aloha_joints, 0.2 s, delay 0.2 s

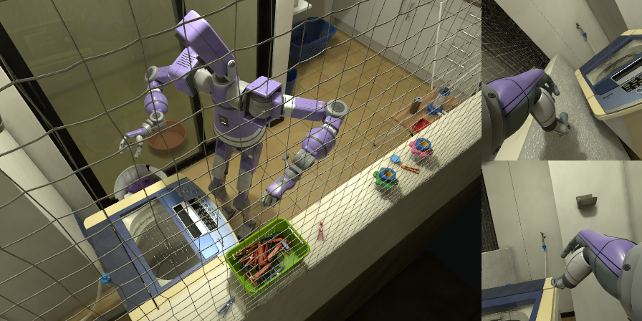R joints -6 64 -18 135 -42 -52 137, 431 -259 1092, 81 35 -47, 58 -61 54, 32, tips 15 14 124, 15 79 125, 6 43 74, -10 40 66. L joints 110 124 -103 128 94 -31 -20, 319 430 1123, 39 0 -92, -88 28 -38, 27, tips 16 -18 107, 16 -76 108, 6 -44 74, -10 -40 66. Torso joints 530. Base. Camera 942 749 2300, -50 -36 -79, -56 82 -2
[1.912, 2.168, -1.801, 2.234, 1.639, -0.534, -0.357, 0.28, 0.016, -0.018, 0.107, 0.016, -0.076, 0.108, 0.006, -0.044, 0.074, -0.010, -0.040, 0.066, -0.105, 1.113, -0.310, 2.358, -0.728, -0.909, 2.392, 0.33, 0.015, 0.014, 0.124, 0.015, 0.079, 0.125, 0.006, 0.043, 0.074, -0.010, 0.040, 0.066, 0.530, 0.000, 0.000, 0.000]

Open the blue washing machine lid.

[1.943, 1.892, -2.015, 2.321, 1.004, -0.559, 0.331, 0.28, 0.016, -0.018, 0.107, 0.016, -0.076, 0.108, 0.006, -0.044, 0.074, -0.010, -0.040, 0.067, -0.050, 0.927, -0.555, 2.324, -1.051, -0.858, 2.196, 0.34, 0.015, 0.014, 0.124, 0.016, 0.079, 0.125, 0.006, 0.043, 0.075, -0.010, 0.041, 0.066, 0.531, 0.000, 0.000, 0.000]
